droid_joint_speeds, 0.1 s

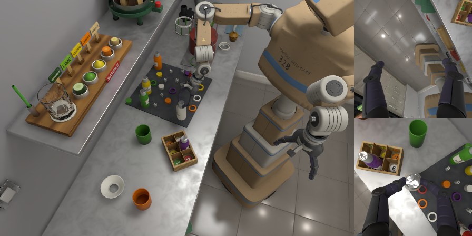R joints 95 41 -114 103 -56 -28 -118, 496 -304 202, 49 -5 -87, -9 -100 0, 24, tips 0 -20 145, 0 20 146. L joints 140 8 -146 62 -80 63 -145, 455 279 488, 0 0 -100, 0 -100 0, 126, tips 0 75 146, 0 -74 147. Torso joints 649. Base. Camera 970 359 1260, -31 -47 -83, -82 57 -1

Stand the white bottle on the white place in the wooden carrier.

[-0.03, -0.47, 0.10, -0.67, 0.24, 0.42, -0.62, 0.93, 0.000, 0.000, 0.000, 0.000, 0.000, 0.000, 0.00, 0.00, 0.01, 0.01, 0.00, -0.01, 0.00, 0.00, 0.000, 0.000, 0.000, 0.000, 0.000, 0.000, 0.000, 0.000, 0.000, 0.00]
